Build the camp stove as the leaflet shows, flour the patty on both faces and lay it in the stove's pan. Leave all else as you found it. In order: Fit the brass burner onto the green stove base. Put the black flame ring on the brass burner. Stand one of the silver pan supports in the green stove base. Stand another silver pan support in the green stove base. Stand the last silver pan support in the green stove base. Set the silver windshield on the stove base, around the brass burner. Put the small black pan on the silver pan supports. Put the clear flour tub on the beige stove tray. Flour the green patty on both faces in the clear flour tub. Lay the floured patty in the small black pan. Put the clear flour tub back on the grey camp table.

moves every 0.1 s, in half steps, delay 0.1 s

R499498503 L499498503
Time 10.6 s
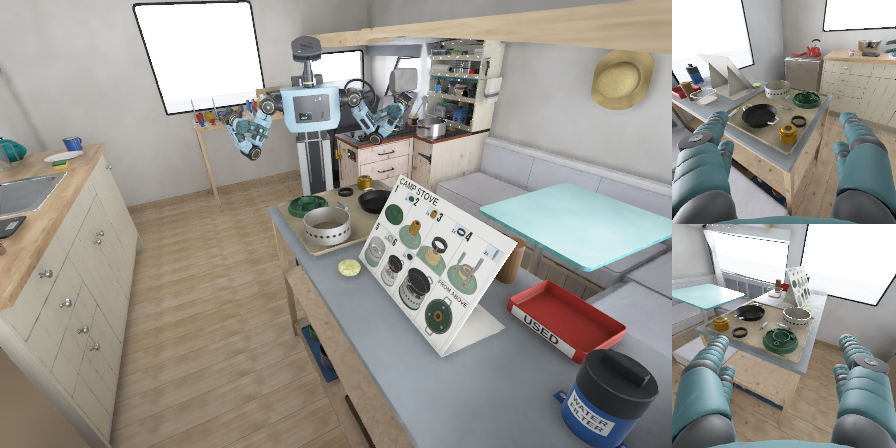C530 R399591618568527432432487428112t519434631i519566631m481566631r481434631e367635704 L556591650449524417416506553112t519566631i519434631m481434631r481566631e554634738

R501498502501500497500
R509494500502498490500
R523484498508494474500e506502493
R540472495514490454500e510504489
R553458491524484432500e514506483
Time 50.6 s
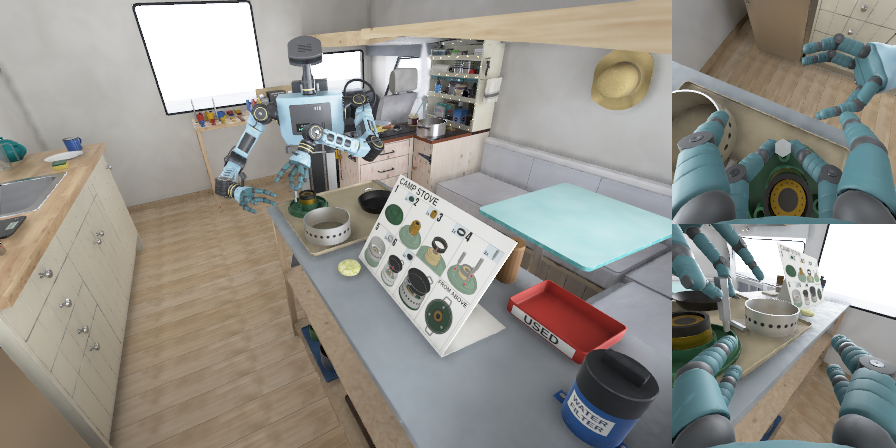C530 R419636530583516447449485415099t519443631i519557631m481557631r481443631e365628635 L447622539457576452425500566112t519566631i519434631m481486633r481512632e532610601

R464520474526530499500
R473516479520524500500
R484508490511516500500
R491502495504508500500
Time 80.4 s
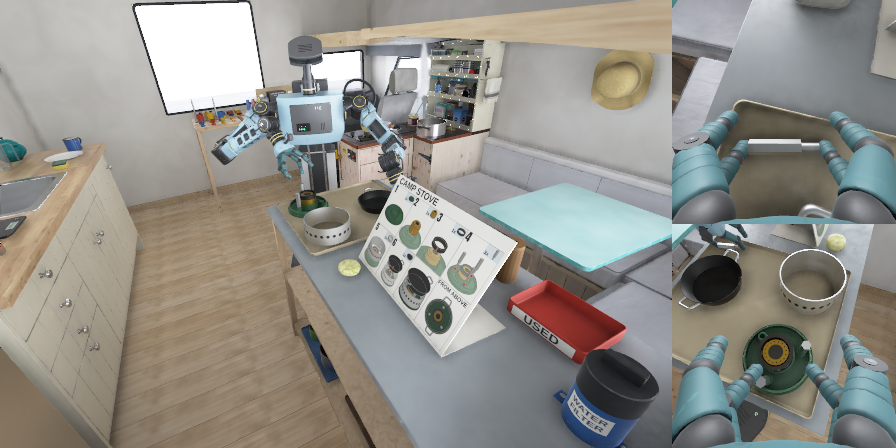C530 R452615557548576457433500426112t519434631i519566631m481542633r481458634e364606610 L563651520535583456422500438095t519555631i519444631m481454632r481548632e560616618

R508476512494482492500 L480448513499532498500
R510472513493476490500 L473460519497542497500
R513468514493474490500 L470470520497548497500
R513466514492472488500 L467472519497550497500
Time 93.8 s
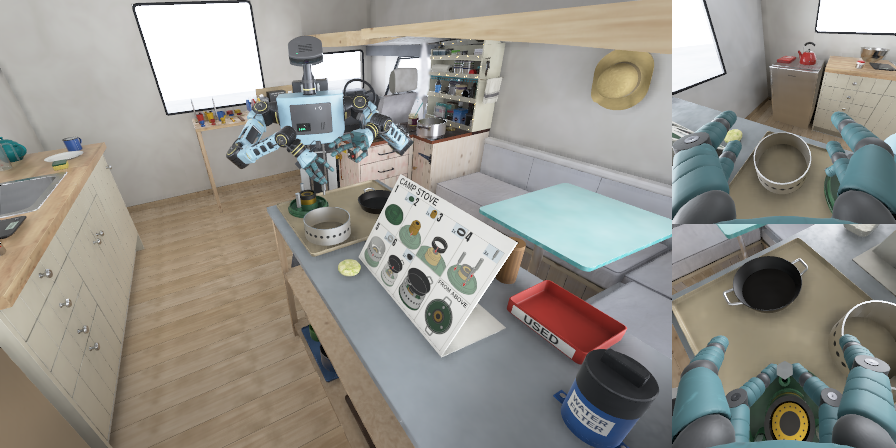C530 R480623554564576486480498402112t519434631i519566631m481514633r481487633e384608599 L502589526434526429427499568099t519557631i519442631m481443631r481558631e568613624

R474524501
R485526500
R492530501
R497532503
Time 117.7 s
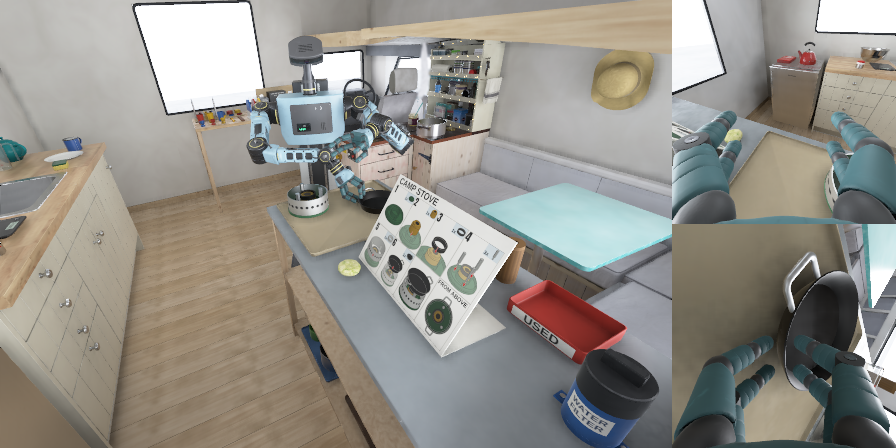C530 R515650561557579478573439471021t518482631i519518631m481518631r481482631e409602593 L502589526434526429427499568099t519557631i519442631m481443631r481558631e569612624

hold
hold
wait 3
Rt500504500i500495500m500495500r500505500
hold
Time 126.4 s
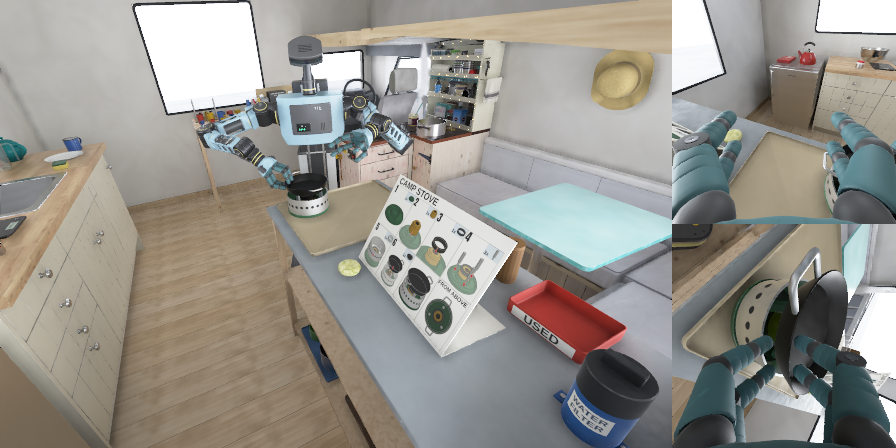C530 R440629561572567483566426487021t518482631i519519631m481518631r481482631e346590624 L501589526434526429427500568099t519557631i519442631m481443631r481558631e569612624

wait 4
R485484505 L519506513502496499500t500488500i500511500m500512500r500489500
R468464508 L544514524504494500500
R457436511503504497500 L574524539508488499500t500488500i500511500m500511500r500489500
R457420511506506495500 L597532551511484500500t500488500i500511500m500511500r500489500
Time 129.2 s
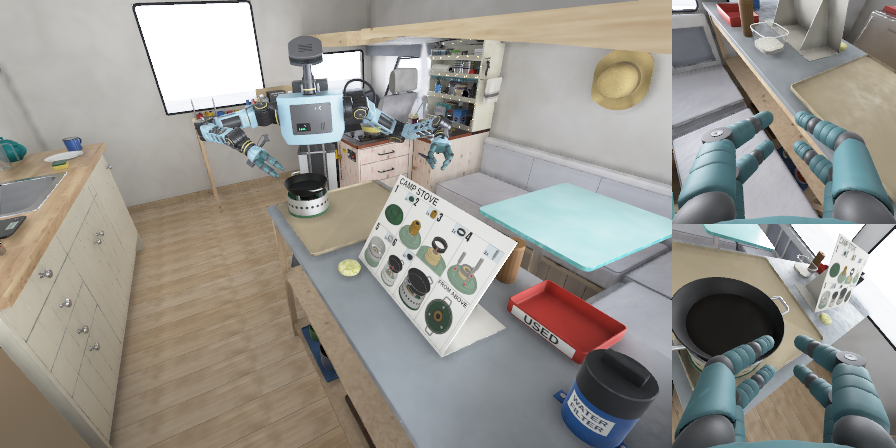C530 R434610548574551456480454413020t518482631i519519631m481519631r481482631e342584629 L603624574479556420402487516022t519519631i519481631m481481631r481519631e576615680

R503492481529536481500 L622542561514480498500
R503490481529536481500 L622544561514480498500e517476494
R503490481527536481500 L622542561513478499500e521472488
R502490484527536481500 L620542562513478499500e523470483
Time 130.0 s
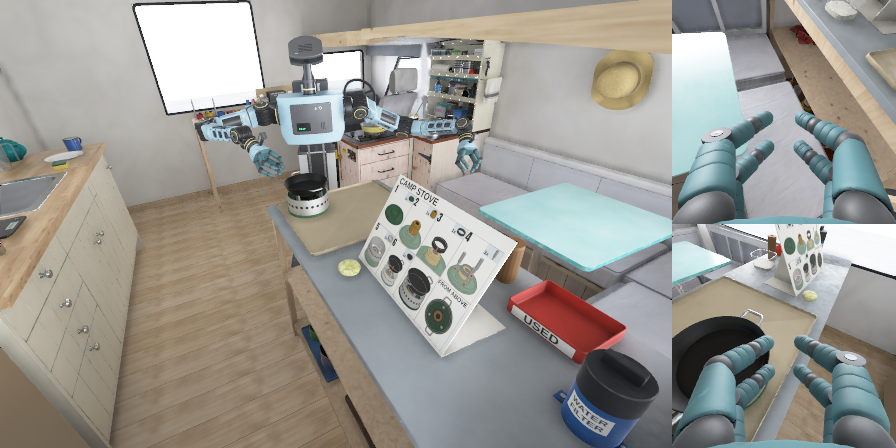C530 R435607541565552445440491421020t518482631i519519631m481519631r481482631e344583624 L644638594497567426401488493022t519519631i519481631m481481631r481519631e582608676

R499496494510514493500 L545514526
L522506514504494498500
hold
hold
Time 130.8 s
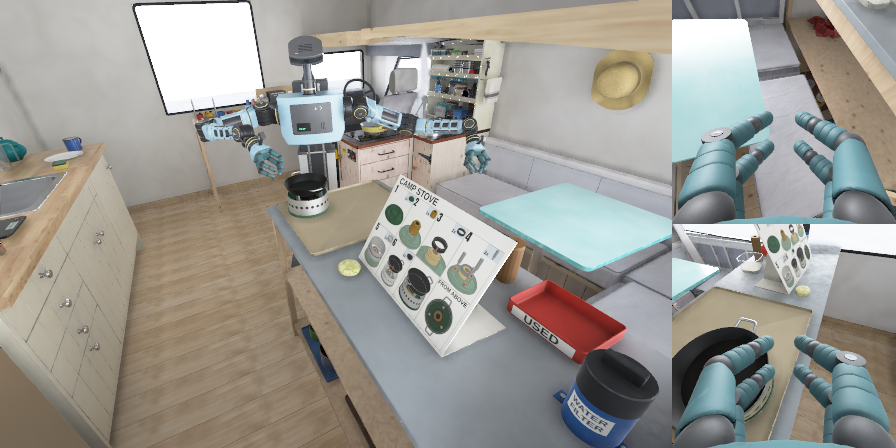C530 R436606539562553442432500427020t518482631i519519631m481519631r481482631e345583623 L654642598502570429402489486022t519519631i519481631m481481631r481519631e585604671

R497462503e500462500 L496462502e501460502
R496446502e500446500 L497446503e501444502
R496442502e500442500 L499442503e502442499
R498448501e500446500 L499446503e501446497
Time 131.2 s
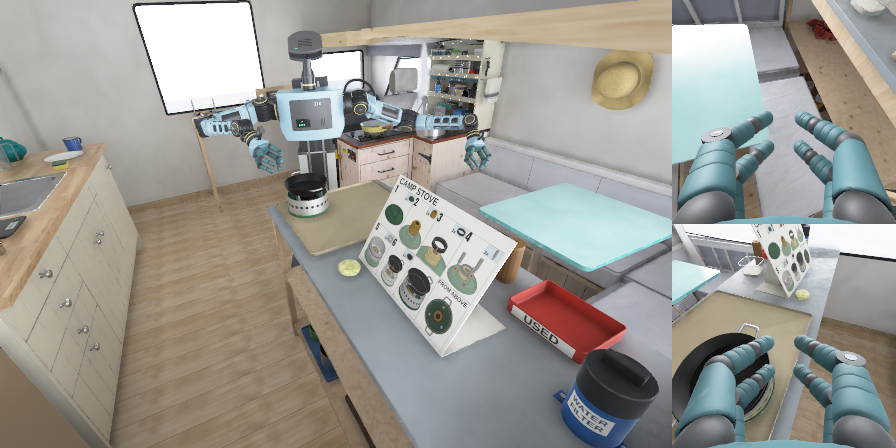C530 R436600539562553442432500427020t518482631i519519631m481519631r481482631e345578623 L654636598502570429402489486022t519519631i519481631m481481631r481519631e585599672

R498462501e500460500 L498460501e501460497
hold
hold
hold
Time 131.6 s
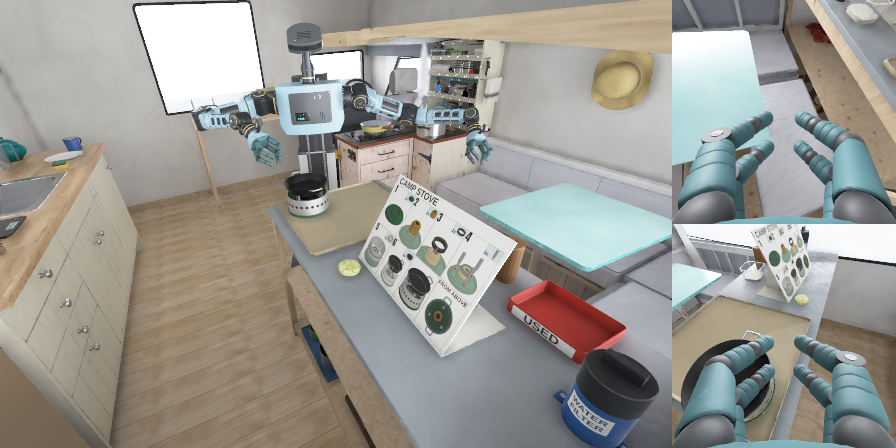C530 R436594539562553442432500427020t518482631i519519631m481519631r481482631e345571623 L654630598502570429402489486022t519519631i519481631m481481631r481519631e585591672

hold
B500498501
B502493502
B504484505
B507475508
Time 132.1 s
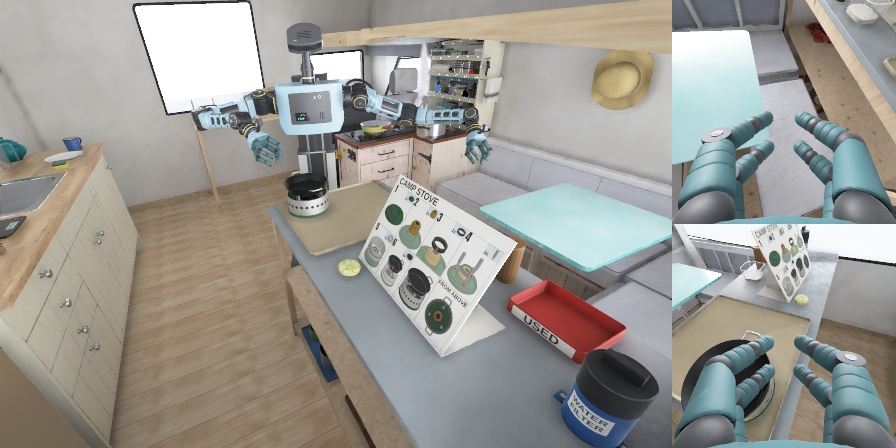C530 R435594539562554443432500427020t518482631i519519631m481519631r481482631e344571622 L654630599502570429402488486022t519519631i519481631m481481631r481519631e583591672

B509466511
R492500501 B511458514
B513452516
B515447518
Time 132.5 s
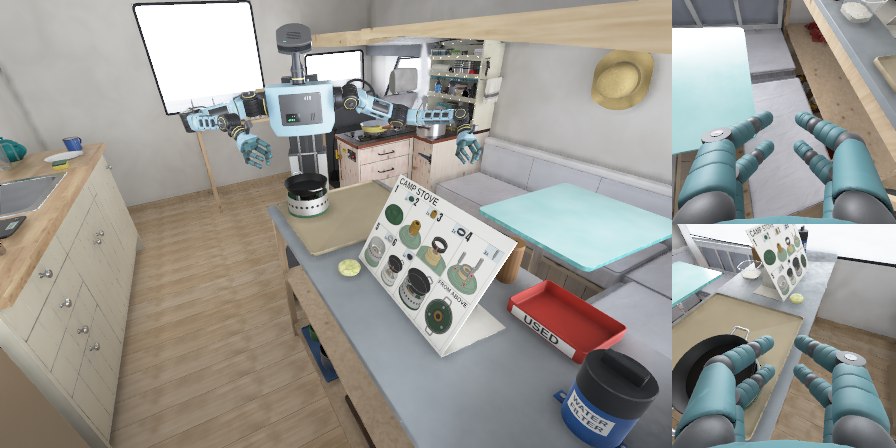C530 R425594533564553445434500425020t518482631i519519631m481519631r481482631e332571614 L642630600504570429402489483022t519519631i519481631m481481631r481519631e569592672

B516442519
B517438520
L496496502 B517435521
B518434522
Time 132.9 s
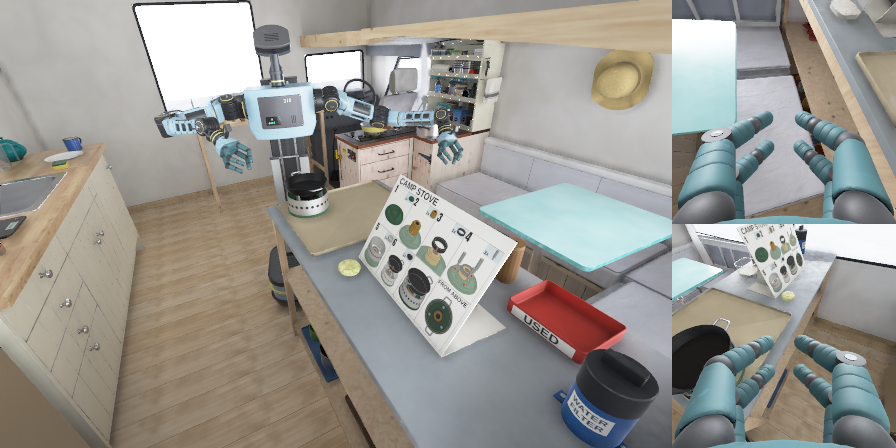C530 R409594523567554448439500421020t518482631i519519631m481519631r481482631e311571598 L621630603509570430403489477022t519519631i519481631m481481631r481519631e545591669

B518434522
B518436521
B517438521
B516442520
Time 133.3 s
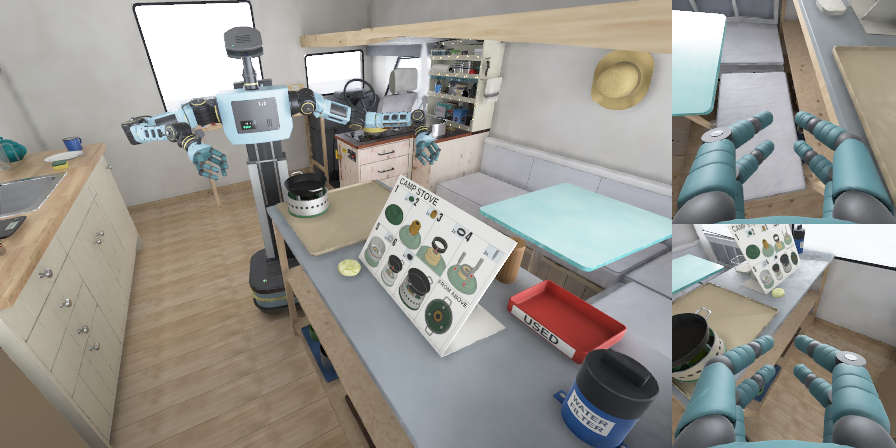C530 R390594511570553453444500417020t518482631i519519631m481519631r481482631e288571579 L597630604513570430405489471022t519519631i519481631m481481631r481519631e516591665

B514446518
B513452515
B511459513
B509466511
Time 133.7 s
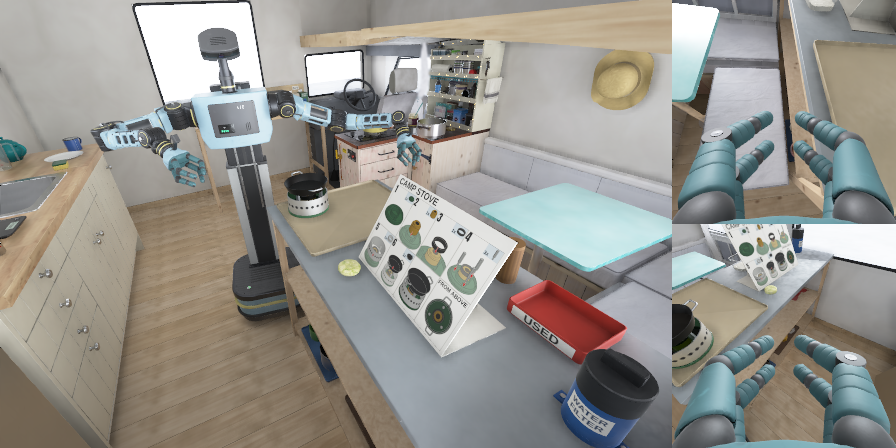C530 R375594499573553457449500414020t518482631i519519631m481519631r481482631e270571562 L576629604517570431407489465022t519519631i519481631m481481631r481519631e493591661

B507474509
B504483506
B502492503
B503493503
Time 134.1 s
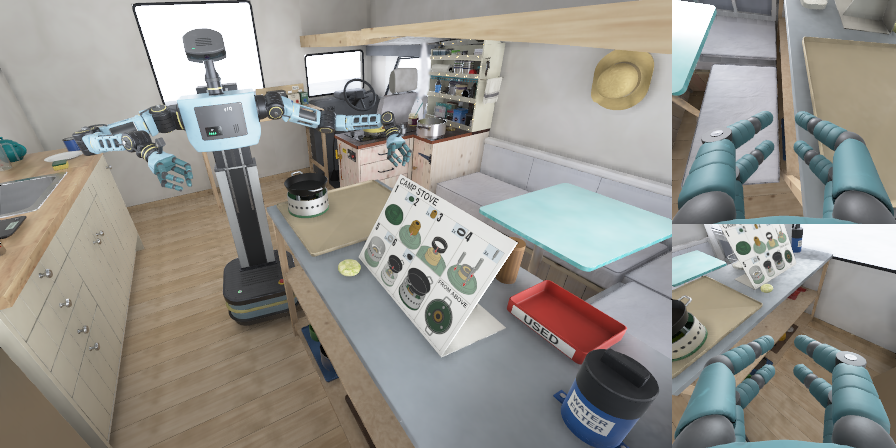C530 R368594493574553459452500413020t518482631i519519631m481519631r481482631e261571553 L566629603519570432408489463022t519519631i519481631m481481631r481519631e482591658

B508485509
B515471517
B521459523
B524452526
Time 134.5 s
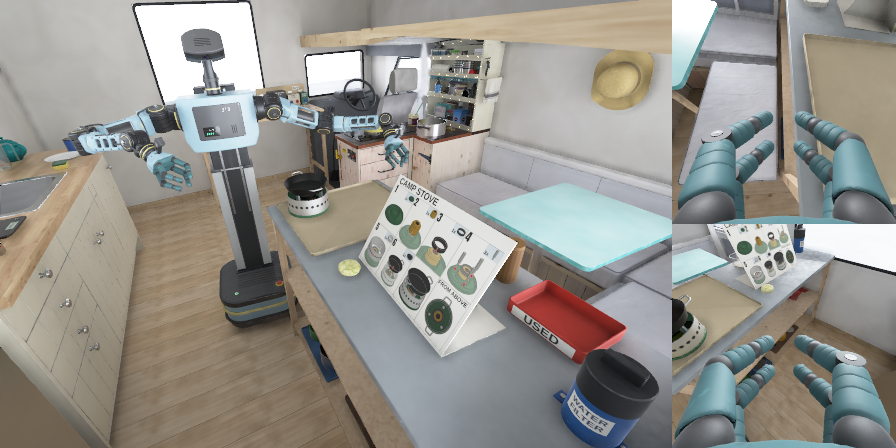C530 R369593490575554461454499411020t518482631i519519631m481518631r481482631e258571545 L563631606521570432409488460022t519519631i519481631m481481631r481519631e475591656

B526450527
B525453526
B521460523
B515471517
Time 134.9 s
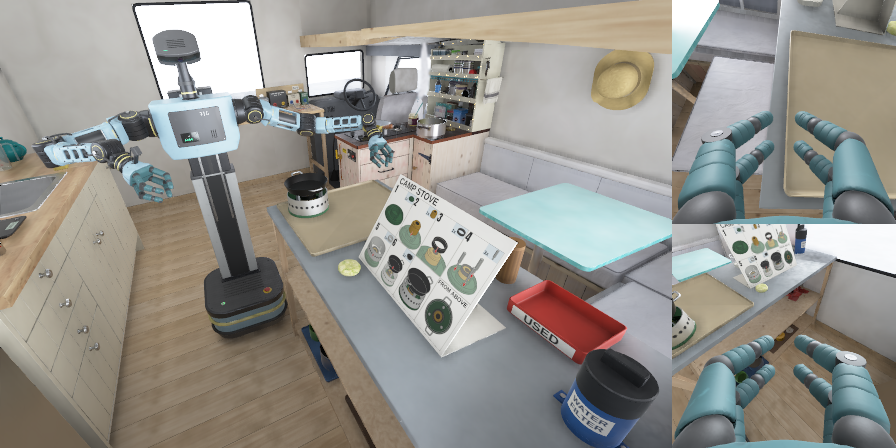C530 R361594472578553467461500408020t518482631i519519631m481518631r481482631e248571520 L546629603527570434412489453022t519519631i519481631m481481631r481519631e456591648

B508485510
B505495503
B511496501
B524492502
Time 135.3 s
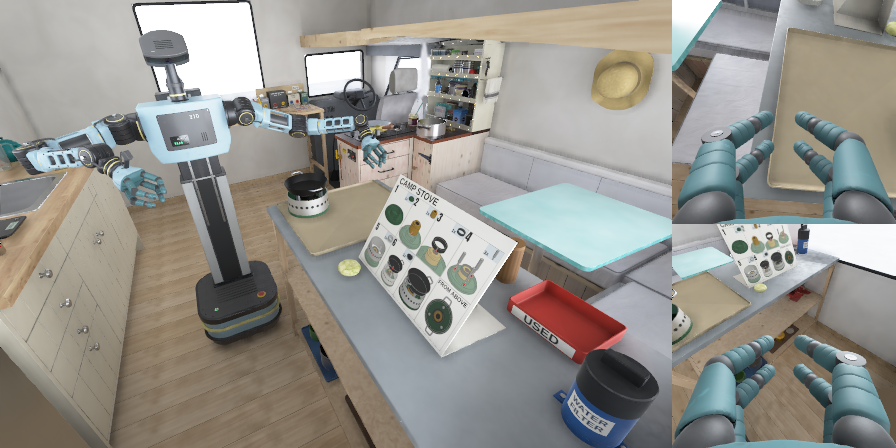C530 R360594466579553470465500406020t518482631i519519631m481518631r481482631e245571509 L540629603529570435414489450022t519519631i519481631m481481631r481519631e448591645

B537487504
B546484505
B550482506
B550482506
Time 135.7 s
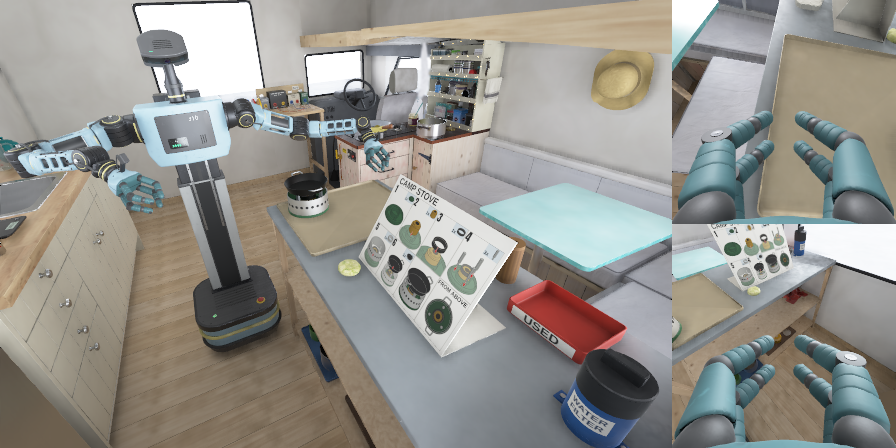C530 R363594451579553471465500406020t518482631i519519631m481518631r481482631e248571493 L542630590529570435415489449022t519519631i519481631m481481631r481519631e449591631

B546483506
B538486505
B528490503
B516495501
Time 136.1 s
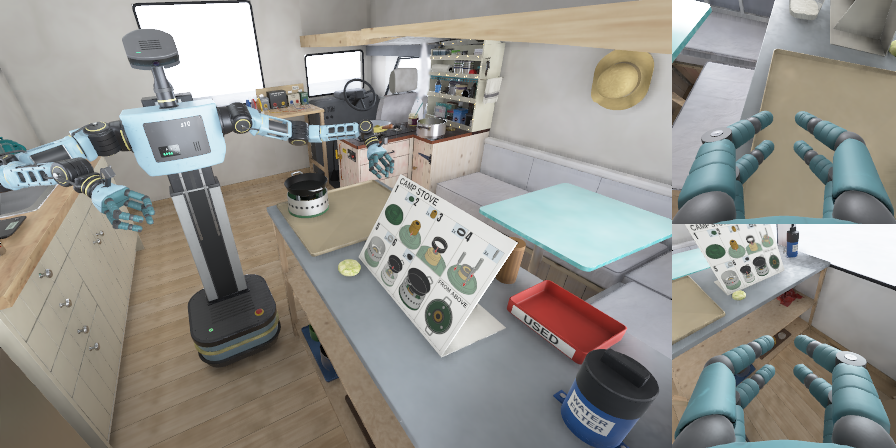C530 R368594429580554472467500406020t518482631i519519631m481518631r481482631e251571470 L544630572530571436416489447022t519519631i519481631m481481631r481519631e451591611

B507499501
B507501500
B516501500
B527501500
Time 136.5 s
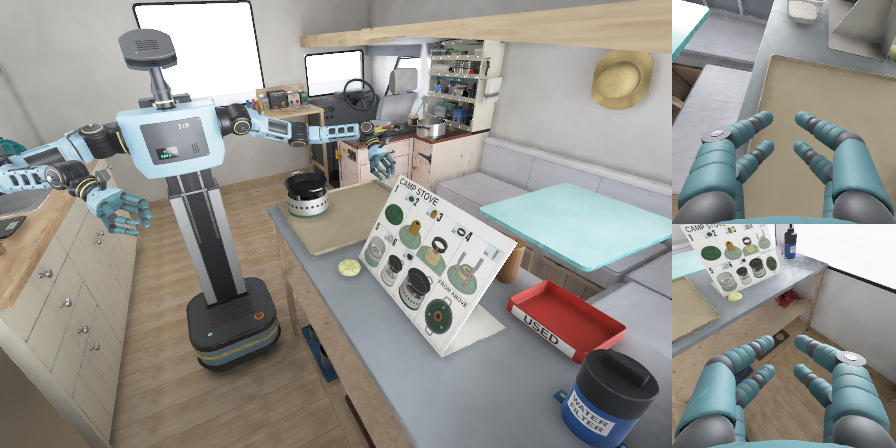C530 R369594425580553472467500405020t518482631i519519631m481518631r481482631e252571464 L545629568531570436416489447022t519519631i519481631m481481631r481519631e452591607

B536502500
B543503500
B549503500
B553503500
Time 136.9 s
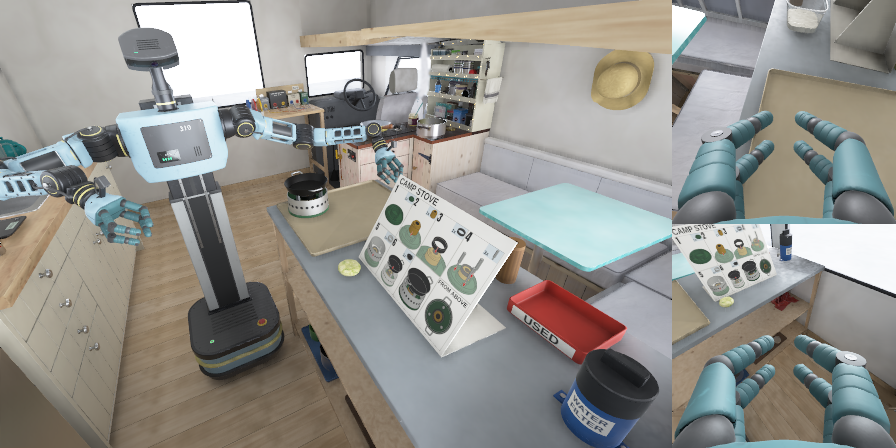C530 R376594412580553473467500405020t518482631i519519631m481518631r481482631e260571451 L552630555531570436416489447022t519519631i519481631m481481631r481519631e459591593

B555504500
B557504500
B557504500
B555503500
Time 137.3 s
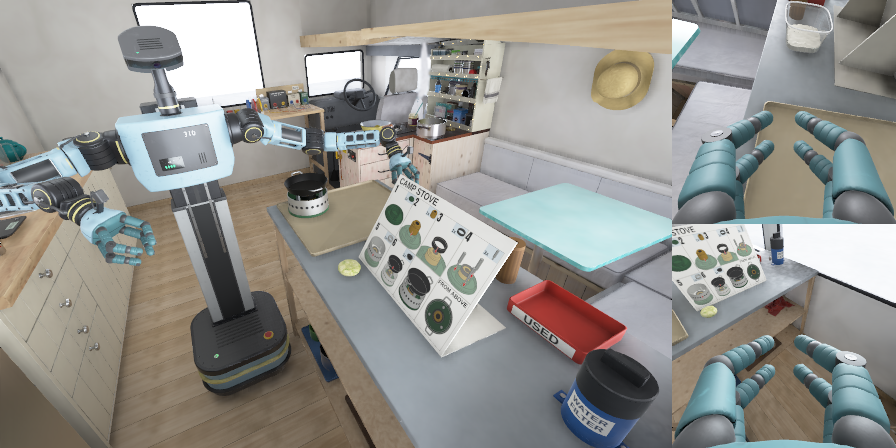C530 R389594391580553472467500405020t518482631i519519631m481518631r481482631e272571430 L565630534531570436416489447022t519519631i519481631m481481631r481519631e471591572

B551503500
B546503500
B540503500
B532502500
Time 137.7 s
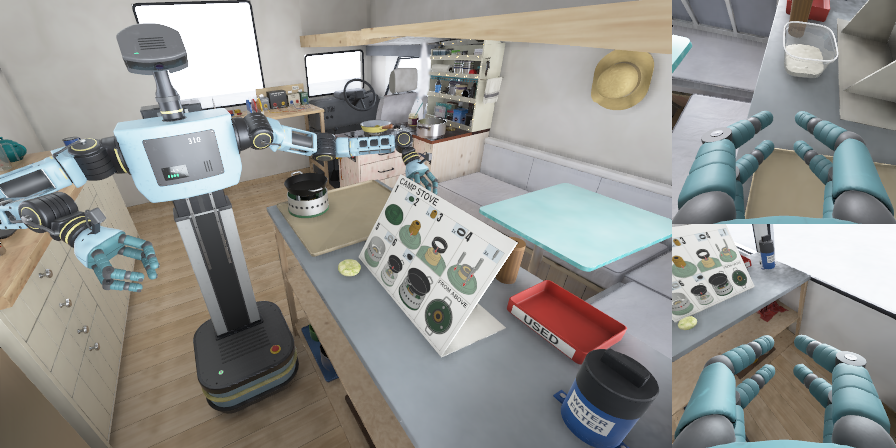C530 R400594370580554473467500405020t518482631i519519631m481518631r481482631e283571411 L576630513531571436416489447022t519519631i519481631m481481631r481519631e482591553

B523501500
B514501500
hold
B502500500
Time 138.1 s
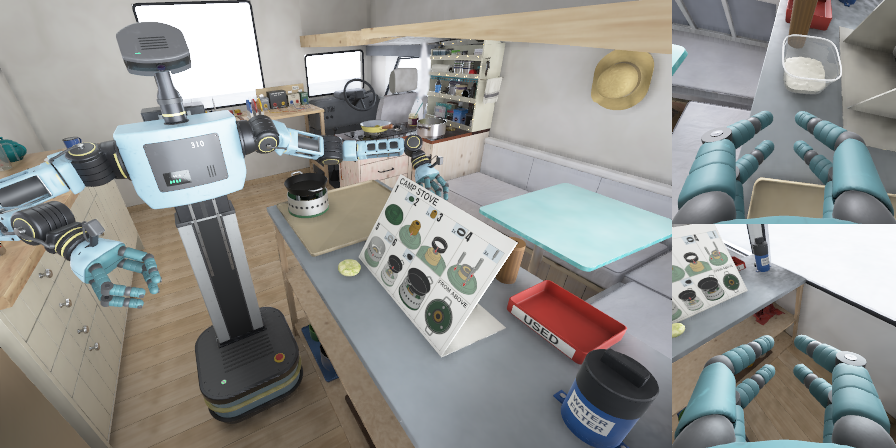C530 R406594361580554473467500405020t518482631i519519631m481518631r481482631e289571401 L582630504531571436416489447022t519519631i519481631m481481631r481519631e488591543

B502500500
B504500500
B506501500
B508501500
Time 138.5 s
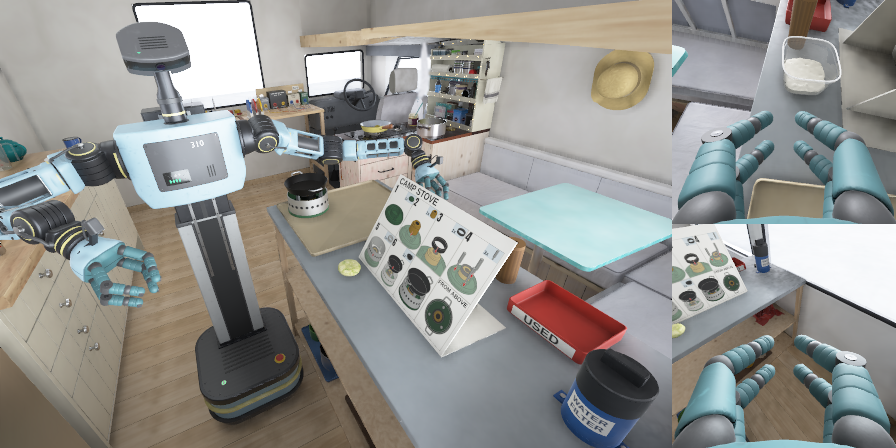C530 R406594361580553472467500405020t518482631i519519631m481518631r481482631e289571400 L582630504531570436416489447022t519519631i519481631m481481631r481519631e488591542

B509501500
B510501500
B510501500
B510501500
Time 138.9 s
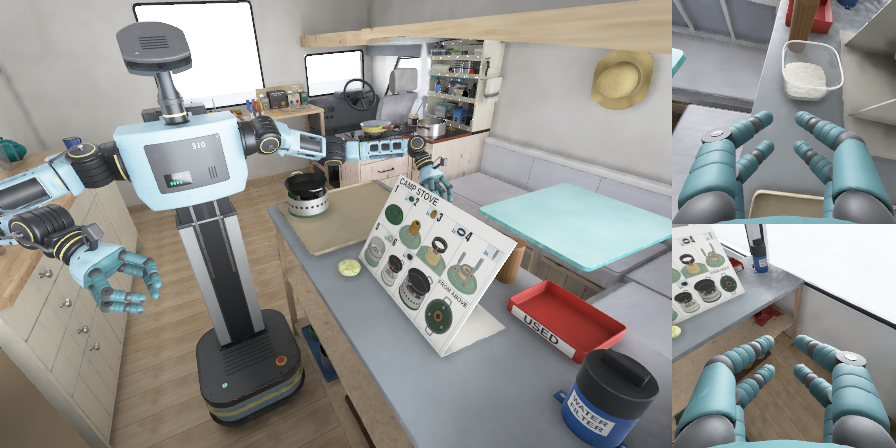C530 R408594357580553472467500405020t518482631i519519631m481518631r481482631e292571397 L584630500531570436416489447022t519519631i519481631m481481631r481519631e490591539

B510500500
B509500500
B508501500
B506501500
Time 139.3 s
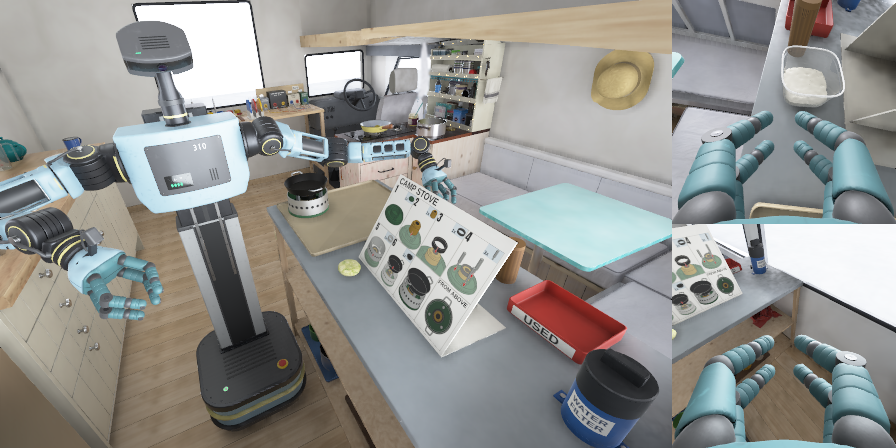C530 R410594353580554473467500405020t518482631i519519631m481518631r481482631e294571393 L586630496531570436416489447022t519519631i519481631m481481631r481519631e492591535

B505500500
hold
B501500500
hold
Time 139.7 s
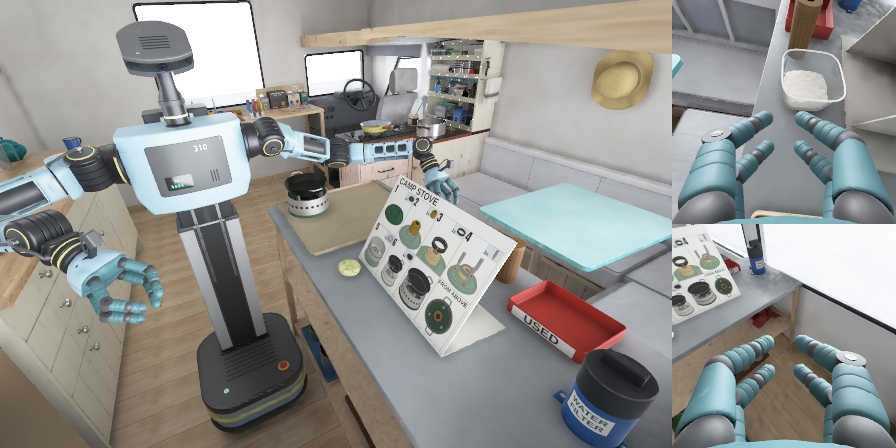C530 R411594351580554472467500405020t518482631i519519631m481518631r481482631e295571391 L587630494531570436416489447022t519519631i519481631m481481631r481519631e494591533

hold
hold
hold
hold
hold
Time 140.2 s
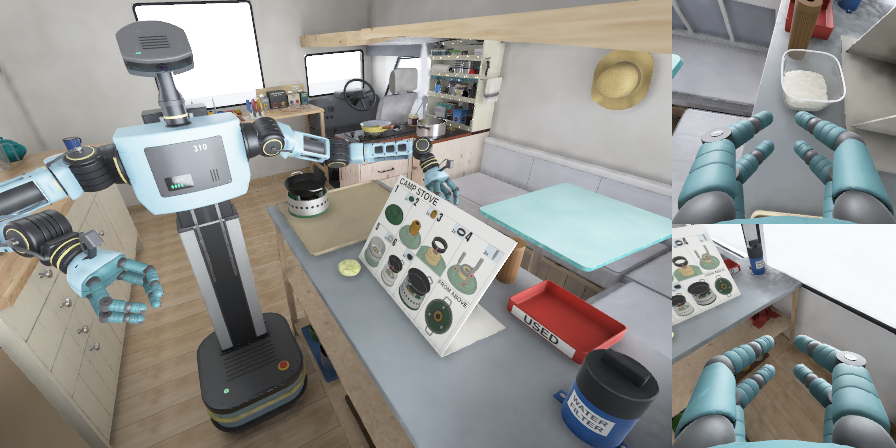C530 R411594351580553472467500405020t518482631i519519631m481518631r481482631e295571391 L587630494531570436416489447022t519519631i519481631m481481631r481519631e494591533

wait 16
R496502502
R496510502e500510500 L498496501e501506502
R496520502e502522499 Le502514504
R498530501e502532499 Le502522505
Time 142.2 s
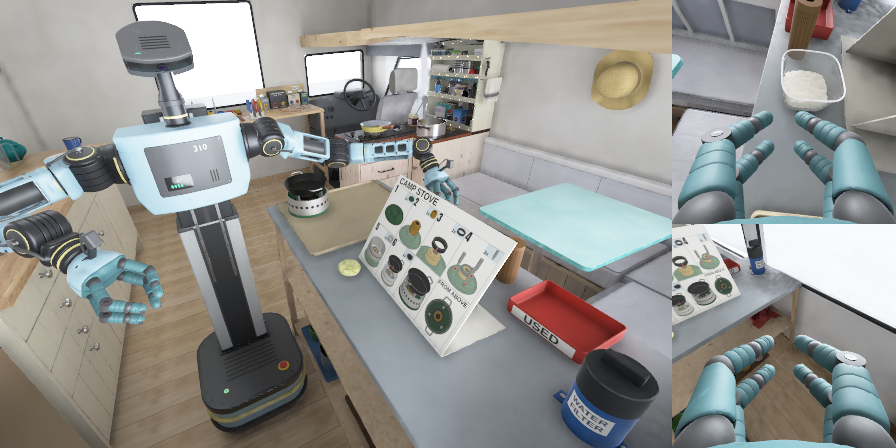C530 R411595351580553472467500405020t518482631i519519631m481518631r481482631e295571391 L587630494531570436416489447022t519519631i519481631m481481631r481519631e494592533

R498536501e502540499 Le502528505
R498542501e502544499 Le502532505
R496546502e500548500 Le502534505
R496546502e500550500 Le503534503
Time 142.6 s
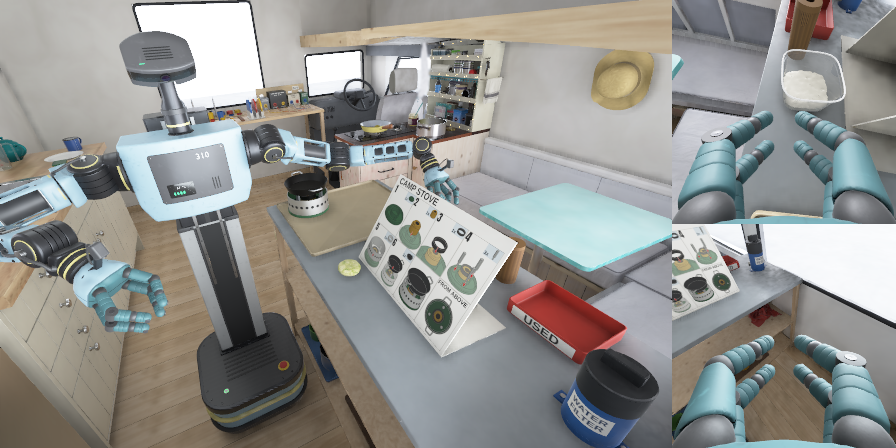C530 R411601351580553472467500405020t518482631i519519631m481518631r481482631e295577391 L587630494531570436416489447022t519519631i519481631m481481631r481519631e494596534

R496546502e500548500 Le503534503
R498540501e502542499 Le505530502
R497534499e502538499
R497524499 L496500502
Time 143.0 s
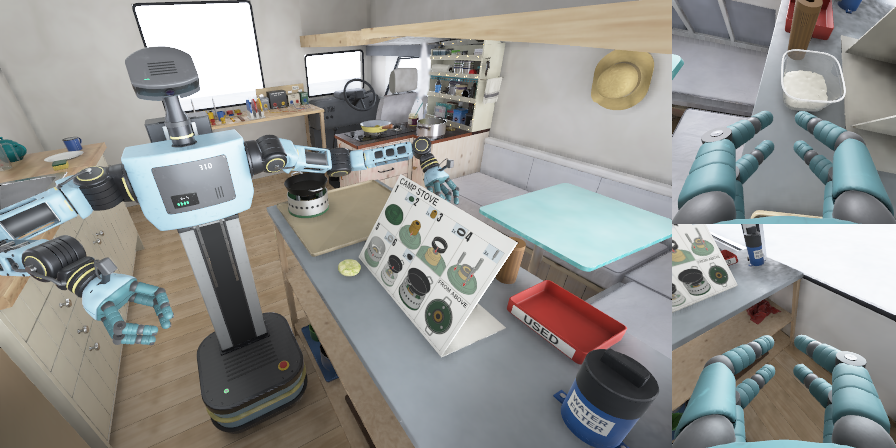C530 R411608352580553472467500405020t518482631i519519631m481518631r481482631e295585391 L587630494531570436416489447022t519519631i519481631m481481631r481519631e495602535

R496516502e500516500 L496500502e502512499
hold
hold
hold
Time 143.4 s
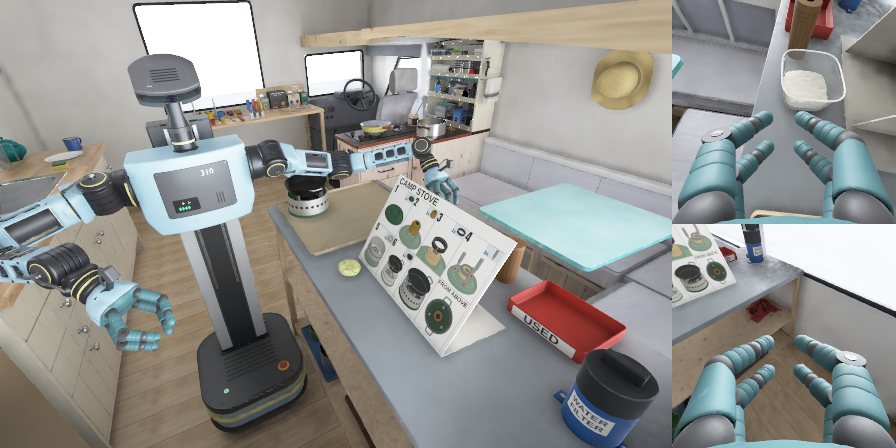C530 R411612351580553472467500405020t518482631i519519631m481518631r481482631e295589391 L587630495531570436416489447022t519519631i519481631m481481631r481519631e495604535

hold
B502500500
B510500500
B522499500
B535498500
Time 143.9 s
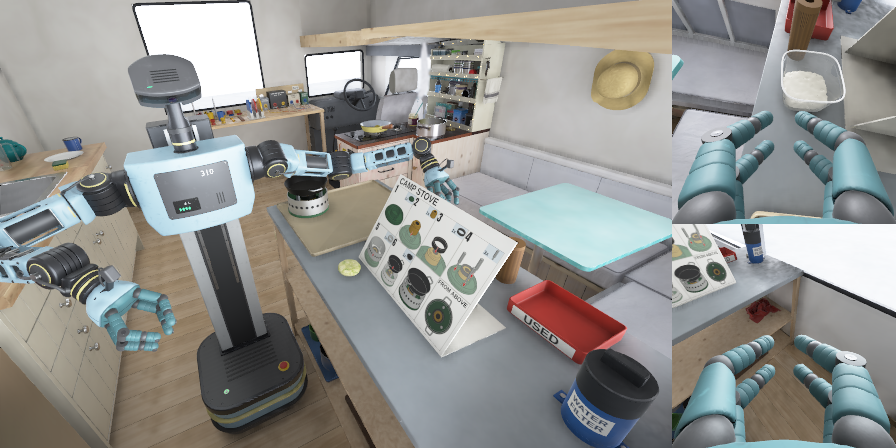C530 R411611351580553472467500405020t518482631i519519631m481518631r481482631e295589389 L587630494531570436416489447022t519519631i519481631m481481631r481519631e496604533

B544498500
L500500491 B549498500
B548498500
B543499501
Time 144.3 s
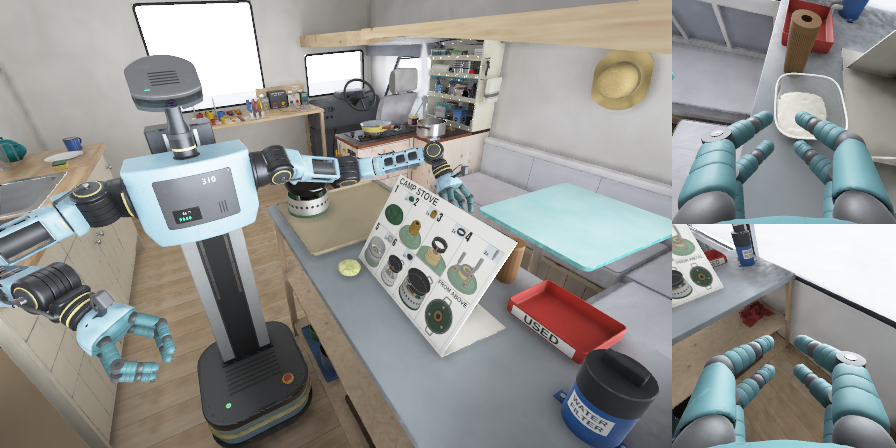C530 R419612333580553473467500405020t518482631i519519631m481518631r481482631e303589373 L595630476531570436416489447022t519519631i519481631m481481631r481519631e503604517

B534499501
B522499500
hold
hold
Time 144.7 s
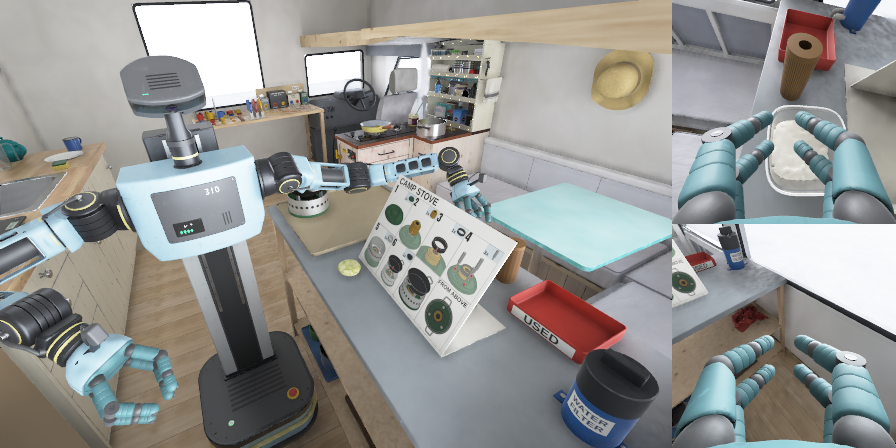C530 R426612319580554473468500405020t518482631i519519631m481518631r481482631e309589359 L602630462531571436416489447022t519519631i519481631m481481631r481519631e509604503

R496496506
hold
hold
hold
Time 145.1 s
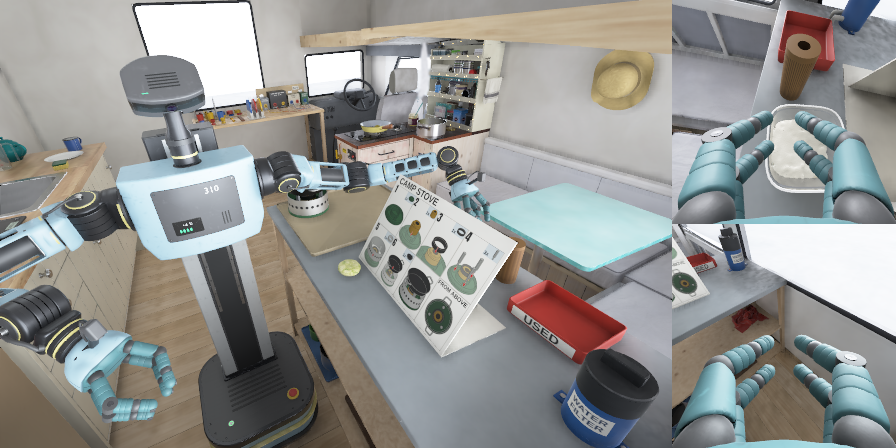C530 R425611320580553472468500405020t518482631i519519631m481518631r481482631e309589359 L601630463531570436416489447022t519519631i519481631m481481631r481519631e509604503

hold
hold
hold
hold
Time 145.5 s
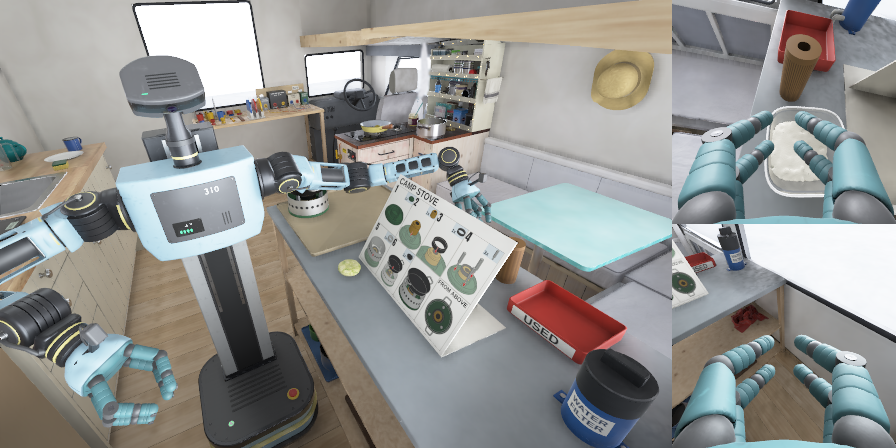C530 R425612319580553473468500405020t518482631i519519631m481518631r481482631e309589359 L601630463531570436416489447022t519519631i519481631m481481631r481519631e509604503

hold
hold
hold
L510516498500506500500
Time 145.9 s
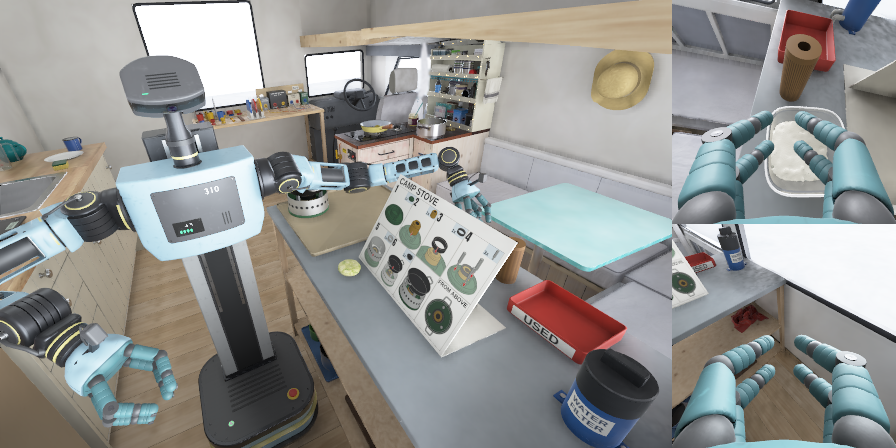C530 R426612319580553473468500405020t518482631i519519631m481518631r481482631e309589359 L601630462531570436416489447022t519519631i519481631m481481631r481519631e509604503

L523536496500510500500
L525556497500512500500
L519566503
L508564503
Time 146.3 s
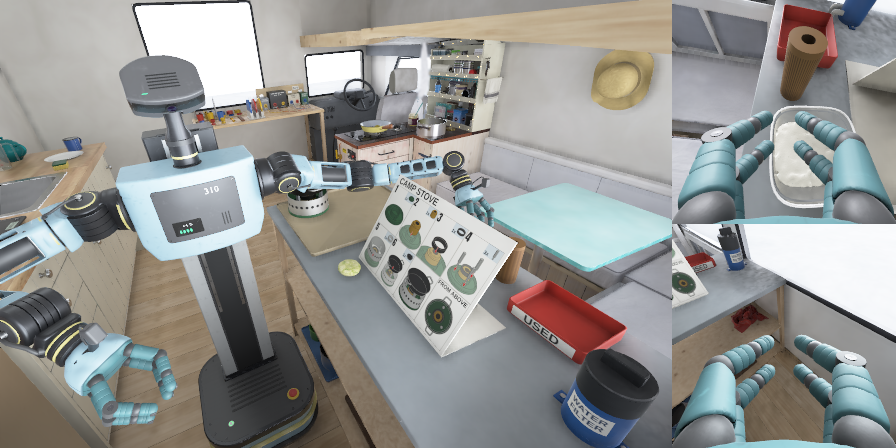C530 R425612319580553473467500405020t518482631i519519631m481518631r481482631e309589359 L604635462527570434413488451022t519519631i519481631m481481631r481519631e513601499

L502558504
L499538503
L498520501
hold
